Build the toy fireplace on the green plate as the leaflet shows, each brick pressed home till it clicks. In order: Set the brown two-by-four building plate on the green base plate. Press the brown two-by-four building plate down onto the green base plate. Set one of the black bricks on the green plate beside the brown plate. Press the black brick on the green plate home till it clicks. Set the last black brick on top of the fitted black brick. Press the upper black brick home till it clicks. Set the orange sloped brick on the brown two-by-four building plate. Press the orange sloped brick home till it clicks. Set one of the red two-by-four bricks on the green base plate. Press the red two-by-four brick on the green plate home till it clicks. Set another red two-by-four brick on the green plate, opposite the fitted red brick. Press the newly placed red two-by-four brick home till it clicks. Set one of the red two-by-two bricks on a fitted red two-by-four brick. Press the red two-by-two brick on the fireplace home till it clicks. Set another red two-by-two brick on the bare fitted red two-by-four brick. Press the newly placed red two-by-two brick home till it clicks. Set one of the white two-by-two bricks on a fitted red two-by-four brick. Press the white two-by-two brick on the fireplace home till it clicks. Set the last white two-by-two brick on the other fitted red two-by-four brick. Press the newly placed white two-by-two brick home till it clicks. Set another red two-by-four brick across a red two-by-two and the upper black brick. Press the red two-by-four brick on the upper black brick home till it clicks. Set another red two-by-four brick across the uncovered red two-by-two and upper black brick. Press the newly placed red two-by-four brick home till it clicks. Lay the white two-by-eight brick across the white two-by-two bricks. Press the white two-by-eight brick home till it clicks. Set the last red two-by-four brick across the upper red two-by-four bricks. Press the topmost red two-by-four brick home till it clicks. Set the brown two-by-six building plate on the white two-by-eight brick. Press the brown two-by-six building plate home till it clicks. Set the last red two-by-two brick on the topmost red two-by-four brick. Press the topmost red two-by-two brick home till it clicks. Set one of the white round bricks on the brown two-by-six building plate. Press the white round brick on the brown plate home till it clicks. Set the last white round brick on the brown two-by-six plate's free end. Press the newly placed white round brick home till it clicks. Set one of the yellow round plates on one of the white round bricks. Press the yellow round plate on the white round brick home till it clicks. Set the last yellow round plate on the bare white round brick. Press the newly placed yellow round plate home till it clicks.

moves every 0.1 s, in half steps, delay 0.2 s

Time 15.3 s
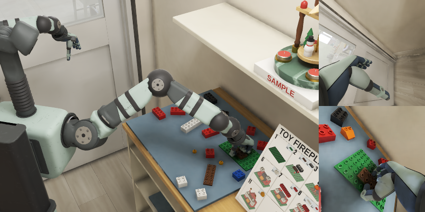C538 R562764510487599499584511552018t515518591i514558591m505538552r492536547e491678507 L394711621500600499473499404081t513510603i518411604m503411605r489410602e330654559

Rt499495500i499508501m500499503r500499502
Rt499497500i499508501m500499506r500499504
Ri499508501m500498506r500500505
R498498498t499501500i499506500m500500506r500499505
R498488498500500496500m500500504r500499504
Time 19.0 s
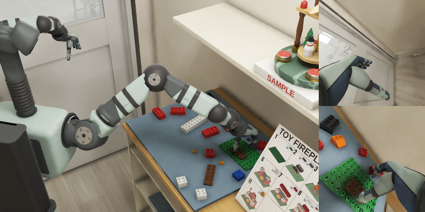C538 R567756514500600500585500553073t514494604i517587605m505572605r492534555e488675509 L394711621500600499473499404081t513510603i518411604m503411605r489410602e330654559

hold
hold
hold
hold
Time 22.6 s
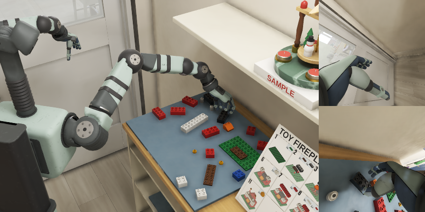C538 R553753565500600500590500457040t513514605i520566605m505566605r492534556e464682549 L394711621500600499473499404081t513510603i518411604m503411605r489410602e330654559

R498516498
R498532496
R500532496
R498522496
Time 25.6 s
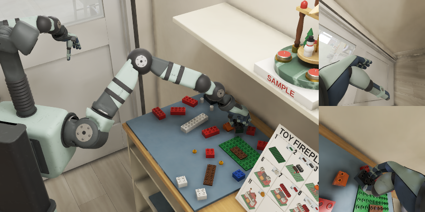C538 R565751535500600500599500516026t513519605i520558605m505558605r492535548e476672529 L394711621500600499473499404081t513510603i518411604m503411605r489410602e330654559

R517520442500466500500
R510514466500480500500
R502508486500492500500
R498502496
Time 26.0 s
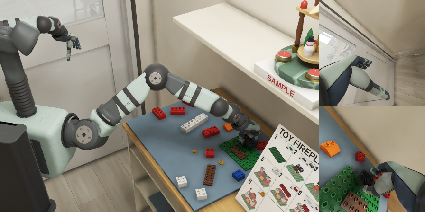C538 R570756520500600500589500546026t513519605i520558605m505558605r492535547e488677512 L394711621500600499473499404081t513510603i518411604m503411605r489410602e330654559

hold
hold
hold
R498500498500496500500
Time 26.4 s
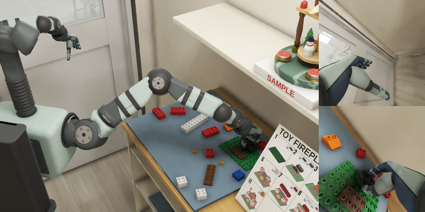C538 R571758517500600500586500551026t513519605i520558605m505558605r492536547e490678510 L394711621500600499473499404081t513510603i518411604m503411605r489410602e330654559

R498502498
R498502498
R500502500
R500502498
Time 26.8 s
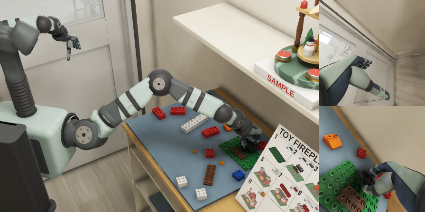C538 R571758517500600500585500553026t513519605i520558605m505558605r492536547e491679509 L394711621500600499473499404081t513510603i518411604m503411605r489410602e330654559

R500502498
R500504498
R500506498
R500506498500498500500
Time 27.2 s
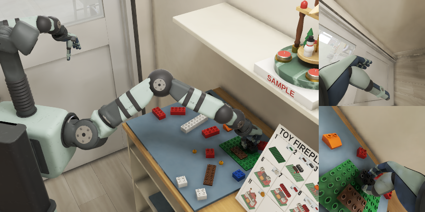C538 R572759517500600500585500553026t513519605i520558605m505558605r492536547e491680509 L394711621500600499473499404081t513510603i518411604m503411605r489410602e330654559

hold
hold
Rt500510498i499496499m500495499
Rt499500500i500501500m500500501
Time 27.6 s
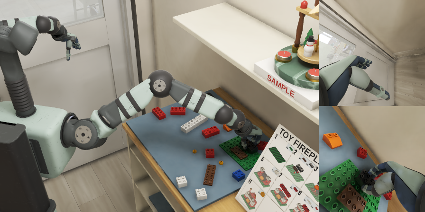C538 R572759517500600500584500554026t513519605i520558605m505558605r492536547e492680509 L394711621500600499473499404081t513510603i518411604m503411605r489410602e330654559

Rt500499500m500501500
R498504496i500501500
Ri500501500m500501499
Rt500500499i500502500m500502500
Rt500496500i500505500m500506500
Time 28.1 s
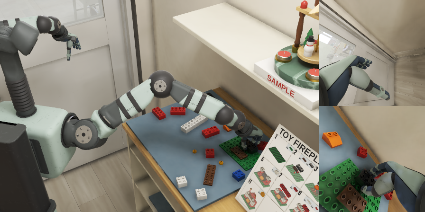C538 R572760517499600500584501554030t513516605i520559605m505559605r492536547e492680508 L394711621500600499473499404081t513510603i518411604m503411605r489410602e330654559

Rt500493500i500506500m500508500r500499504
Rt500495500i500505500m500506500r500498505
Rt500498500m500503500r500498506
Rr500499505
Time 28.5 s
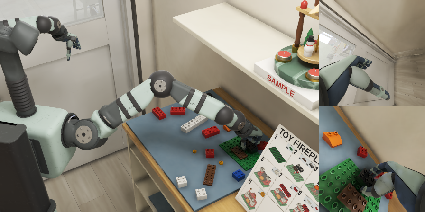C538 R572760516500600500584500554038t513513605i520564605m505564605r492535548e492680509 L394711621500600499473499404081t513510603i518411604m503411605r489410602e330654559

Rt500501500
R498492500r500500502
R498482500
R498472500
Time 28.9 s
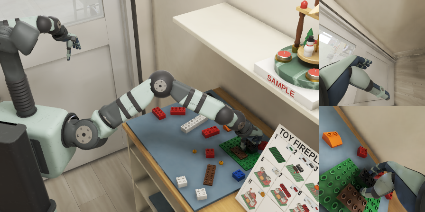C538 R572760517500600500584500554042t513511604i520566605m505567605r492534554e492680509 L394711621500600499473499404081t513510603i518411604m503411605r489410602e330654559

R498468500
R506474504
R518488512
R524500516
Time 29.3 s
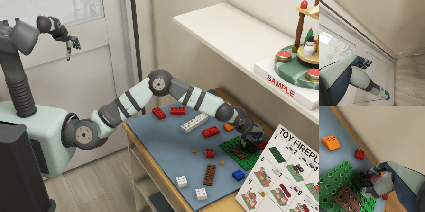C538 R572756517500600500584500554042t513512604i520566605m505567605r492533555e490678508 L394711621500600499473499404081t513510603i518411604m503411605r489410602e330654559

R520506512
R512506508
R502506502
R496512500
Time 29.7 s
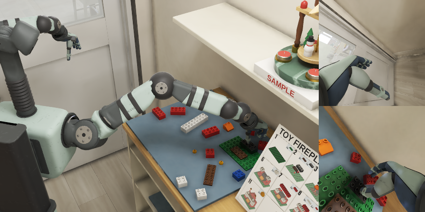C538 R577754520499600500584500554042t513512604i520566605m505567605r492534555e493681507 L394711621500600499473499404081t513510603i518411604m503411605r489410602e330654559

R496520500
R498526498
R498536496
R500538496
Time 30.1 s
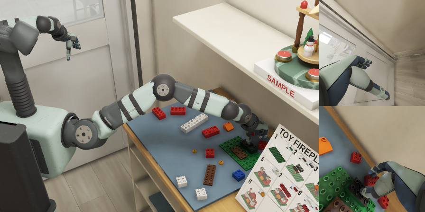C538 R578756521500600500584500554043t512511604i520566605m505567605r492534555e494683507 L394711621500600499473499404081t513510603i518411604m503411605r489410602e330654559

R502540494t502502501
R502528492t503501501
R500510492t504502501
R500500492t504501501
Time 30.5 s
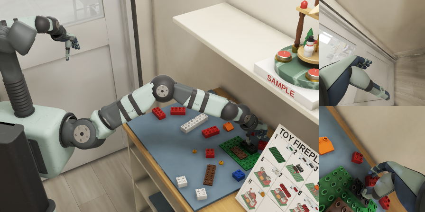C538 R577757521500600499584500554043t510511604i520566605m505567605r492533555e494685507 L393711621500600499473499404081t513510603i518411604m503411605r489410602e330654559

R500498496t504501501
hold
hold
hold
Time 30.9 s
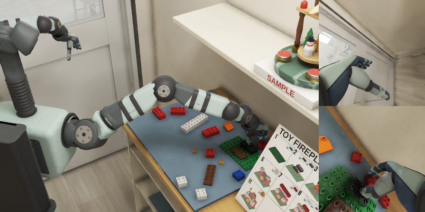C538 R578757520499600499584501554043t513511605i520566605m505567605r492533555e494684507 L395711621500600499473499404081t513510603i518411604m503411605r489410602e330654559

R498486498
R498472500t501501500
R492472512t499500500
R482480530500502498500t498499500
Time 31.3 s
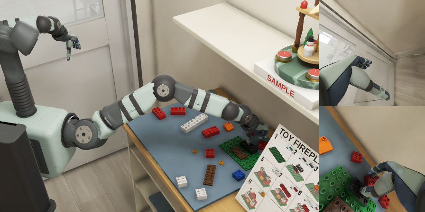C538 R578756520499600500584501554041t514513605i520566605m505567605r492533555e493683507 L394711621500600499473499404081t513510603i518411604m503411605r489410602e330654559

R468490558
R459496582500504500500
R451500602
R449502608500504500500
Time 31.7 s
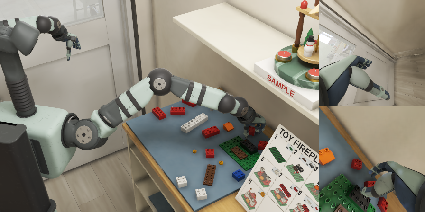C538 R575752527500600500585500553041t513512605i520566605m505567605r492533555e490679512 L394711621500600499473499404081t513510603i518411604m503411605r489410602e330654559

R447502610500504500500
R447500610500504500500
R447500612500504500500e453508568
R447500610500504500500
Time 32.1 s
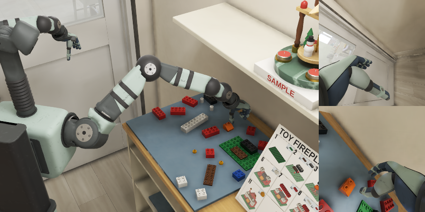C538 R566752547500600500586500550042t513512605i520566605m505567605r492534555e480675528 L394711621500600499473499404081t513510603i518411604m503411605r489410602e330654559

R447502610500504500500
R447502608500504500500
R451500604502504500500
R455500592
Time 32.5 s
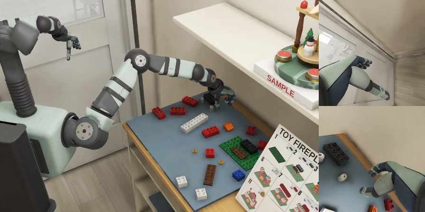C538 R555752572500600500588500547042t513512605i520566605m505567605r492534555e470677541 L394711621500600499473499404081t513510603i518411604m503411605r489410602e330654559

R467500566500502500500
R478500540
R490500516
R496498502
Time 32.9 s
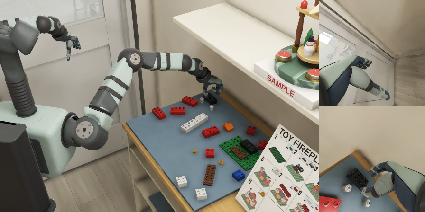C538 R545752594500600500589500545042t513512605i520566605m505567605r492533555e464681548 L394711621500600499473499404081t513510603i518411604m503411605r489410602e330654559

hold
hold
R500514500
R502532500
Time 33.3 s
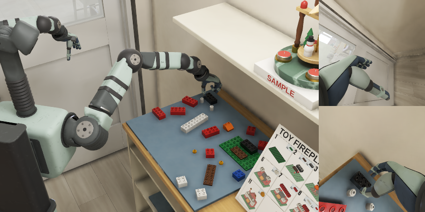C538 R543752598500600500590500544042t513512605i520566605m505567605r492533555e463682549 L394711621500600499473499404081t513510603i518411604m503411605r489410602e330654559

R500532500
R498520498
R498508498
hold
